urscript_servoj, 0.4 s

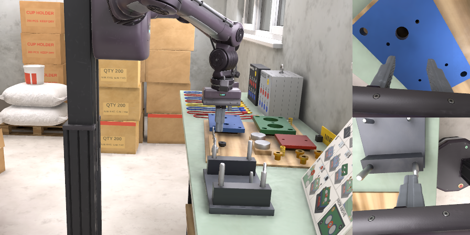R joints 109 70 -127 123 -71 -5 50, 368 -302 172, 0 0 -100, -100 0 0, 0. L joints 92 48 -120 94 -62 0 -1, 477 263 105, 0 -1 -100, 69 -73 0, 50. Torso joints 845. Base. Camera 190 -1404 491, 4 97 -26, 100 -3 3
servoj([1.9051, 1.2277, -2.2137, 2.1432, -1.2313, -0.0847, 0.8672]) # right
rq_move(255) # right
servoj([1.6103, 0.8299, -2.0867, 1.6458, -1.0781, -0.0026, -0.0093]) # left
rq_move(140) # left
set_torso([0.845])
set_base([0.000, 0.000, 0.0000])

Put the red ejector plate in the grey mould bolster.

servoj([1.7579, 1.0222, -2.1116, 2.0018, -1.1171, -0.1620, 0.9540]) # right
rq_move(254) # right
servoj([1.5723, 0.7663, -2.0058, 1.5500, -1.0077, 0.0008, 0.1167]) # left
rq_move(232) # left
set_base([0.000, 0.000, -0.0001])
